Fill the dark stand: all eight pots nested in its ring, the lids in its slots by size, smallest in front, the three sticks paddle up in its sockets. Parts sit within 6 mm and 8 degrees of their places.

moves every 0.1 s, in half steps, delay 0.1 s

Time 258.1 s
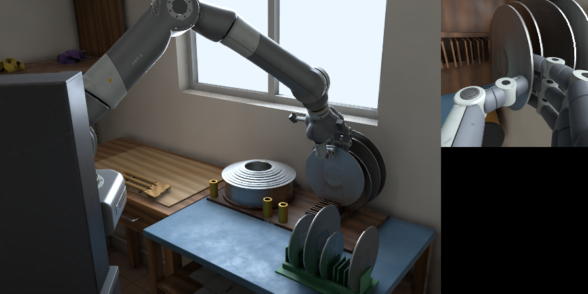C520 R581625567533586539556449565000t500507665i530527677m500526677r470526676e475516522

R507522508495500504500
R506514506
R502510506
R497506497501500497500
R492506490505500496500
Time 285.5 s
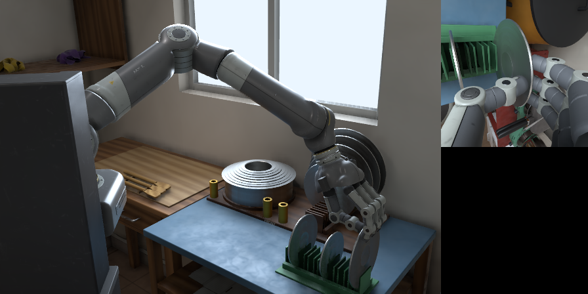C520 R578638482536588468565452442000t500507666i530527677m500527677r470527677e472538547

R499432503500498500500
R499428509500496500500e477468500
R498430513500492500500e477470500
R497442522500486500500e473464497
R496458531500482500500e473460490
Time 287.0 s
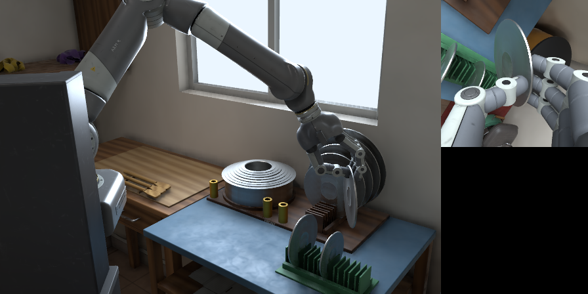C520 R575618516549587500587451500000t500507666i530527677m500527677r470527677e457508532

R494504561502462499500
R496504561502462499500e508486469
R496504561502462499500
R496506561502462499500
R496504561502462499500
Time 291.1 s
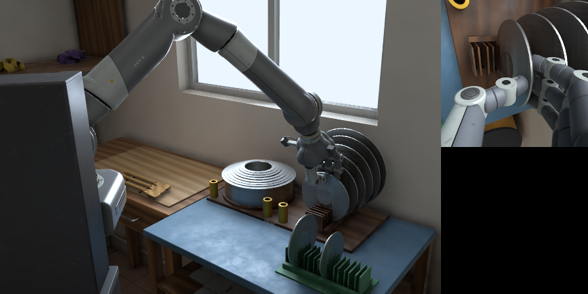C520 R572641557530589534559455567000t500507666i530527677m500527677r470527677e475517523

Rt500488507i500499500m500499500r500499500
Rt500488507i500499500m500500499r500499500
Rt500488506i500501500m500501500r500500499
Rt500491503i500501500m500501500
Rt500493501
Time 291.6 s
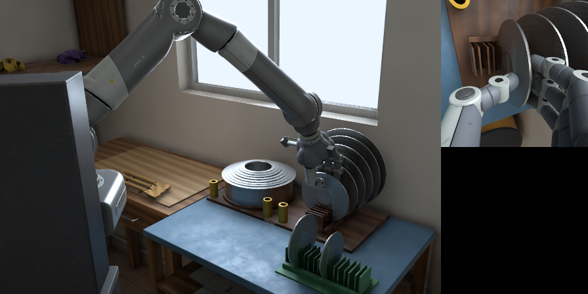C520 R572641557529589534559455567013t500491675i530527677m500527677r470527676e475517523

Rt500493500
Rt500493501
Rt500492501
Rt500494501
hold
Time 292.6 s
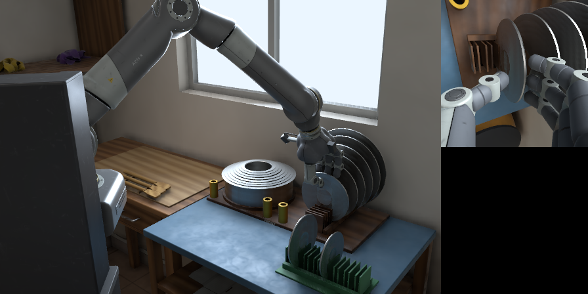C520 R572635557530589534559455567024t500480676i530527677m500527677r470527676e473514523

R495438491
R490450484500502500500e471472495
R489470481500512500500
R488490485500524500500
R487500481500532500500
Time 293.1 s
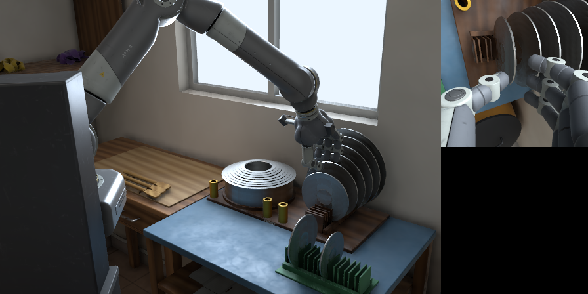C520 R570624553533589531565455561024t500480676i530527677m500527677r470527676e465508523

R482506473499536498500
R478508468499538498500
R475510464500538500500
R477512464500538500500
R477512464499538498500
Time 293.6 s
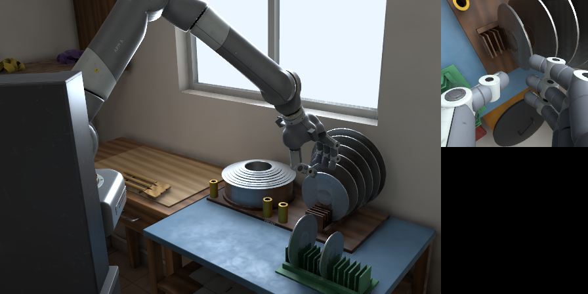C520 R565626544542589518582454534024t500480676i530527677m500527677r470527676e456505528

R477512464499536498500
R477512464497536499500
R478512463498538501500
R477512466500538500500
R477510466499538498500
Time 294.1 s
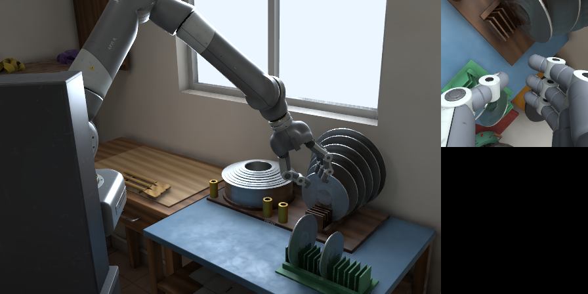C520 R558629533547588502588453503024t500480676i530527677m500527677r470527676e448507538

R477512464497538499500e464538561
R477512464497538499500e467544563
R478512463500536500500e472546559
R478512463500536500500e475548555
R478512463497538499500e478552550
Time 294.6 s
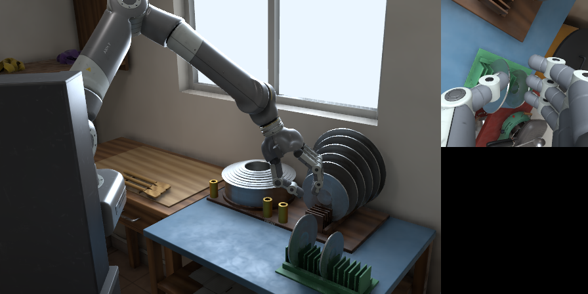C520 R552632523545588486584453472024t500480676i530527677m500527677r470527676e440518553

R479512465497538499500e481554547
R479512465500538500500e483556547
R481510464500536500500
R482510468499532498500
R488508477499522498500
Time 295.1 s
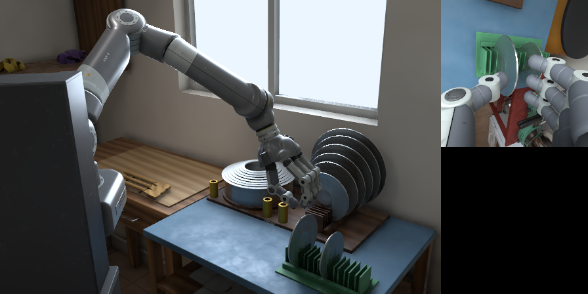C520 R546635512538587470567452444024t500480676i530527677m500527677r470527676e436531563

R491504486498514501500
R497502492
R499502498
R500500500500500500500
hold
Rt500508499i500507501m500507501r500508501
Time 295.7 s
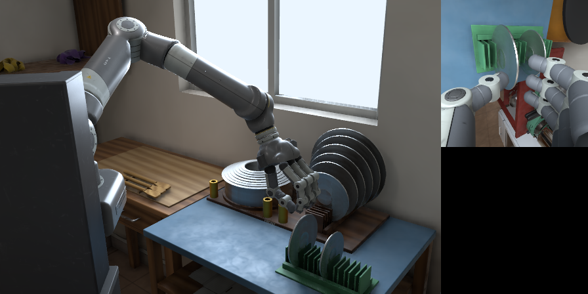C520 R545636511537587468565451442024t500480676i530527677m500527677r470527676e436535565

Rt500513495m500508502
Rt500513494i500507501m500508501r500508501
Rt500513494i500507501m500507501r500508501
Rt500511494i500507500m500506500r500507501
Rt500510495i500506500m500506500r500507500
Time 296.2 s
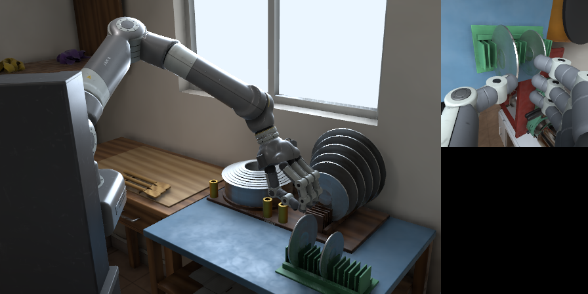C520 R545636511537587468565451442018t500496669i530538678m500538678r470539678e436535565

Rt500509496i500506500m500505500r500506500
Rt500508497i500505500m500505500
Rt500506497
hold
Rt500502499
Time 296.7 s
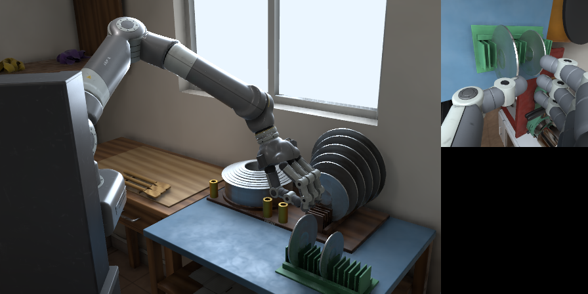C520 R545636511537587468565451442014t500507664i530544678m500544678r470544678e436534565

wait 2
R498510501
R498522501
R499534498501500502500
R499540498
R501538497
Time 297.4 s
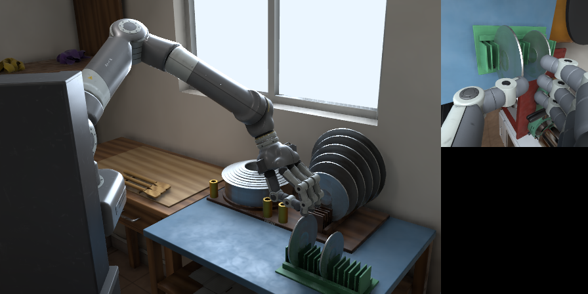C520 R545641511536588468566452442013t500507664i530544678m500544678r470544678e438537565

R502530499
R505520496
R506514494
R504508494
hold
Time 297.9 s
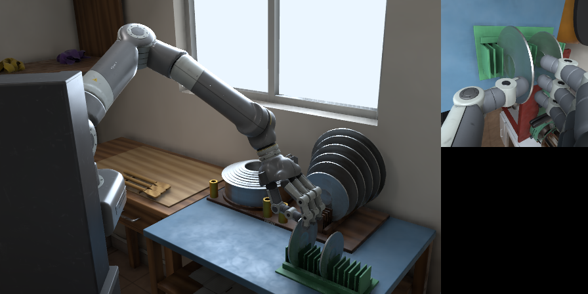C520 R546648510536588468566452442013t500507664i530544678m500544678r470544678e442539565

R500500500
hold
Ri500495500m500494500r500495500
Ri500497501m500497501r500497501
Ri500492499m500492499r500492499
Ri500492499m500492499r500492499
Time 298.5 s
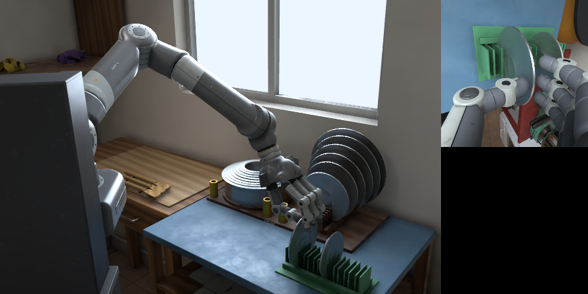C520 R546648510536588468566452442010t500507664i530541678m500541679r470541678e442539565

Ri500492499m500492499r500492499
Ri500493499m500493499r500493499
Ri500493499m500493499r500494499
Ri500494499m500493499r500494499
Ri500494499m500494499r500495499
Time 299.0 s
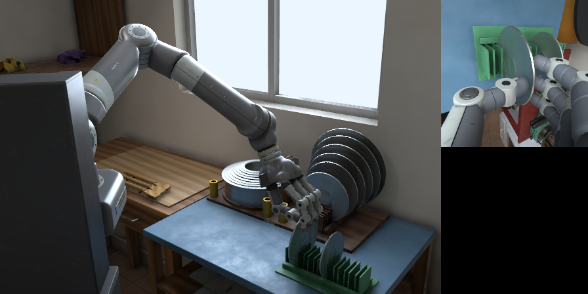C520 R546648510536588468566452442000t500507664i530530677m500530677r470530677e442539565

Ri500494499m500493498r500495499
Rt500500501i500494499m500493498r500495500
hold
Rt500502501
hold
R500500500t500503500
hold
R500494500
R500488500
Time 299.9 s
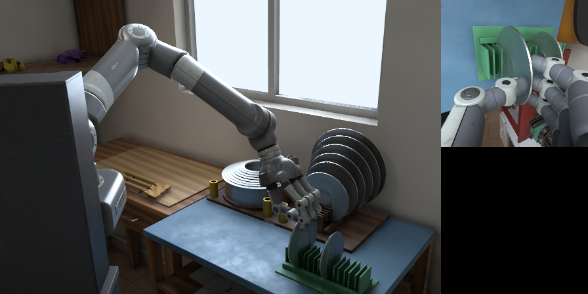C520 R546648510536588468566452442000t500507666i530527677m500527677r470527677e442539565

R500476500
R500462500
R500446500
R501434502500498500500
R502430506500496500500
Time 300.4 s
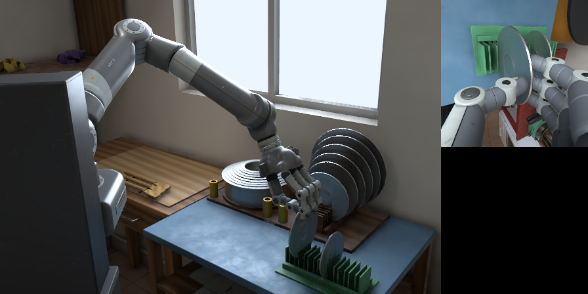C520 R546637510536588468566452442000t500507666i530527677m500527677r470527677e438533564

R505432509500492500500
R507444513500486500500e480468486
R508458516500480500500
R512472521499476498500
R513484525499470498500
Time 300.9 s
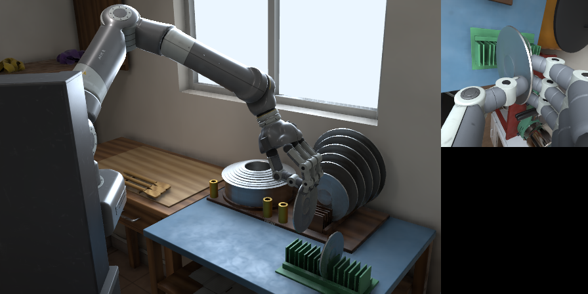C520 R548622514540588474573452451000t500507666i530527677m500527677r470527677e433523559

R514496529500466500500
R515500531500464500500
R518502532499464498500
R516504533501462497500
R516506534502462499500
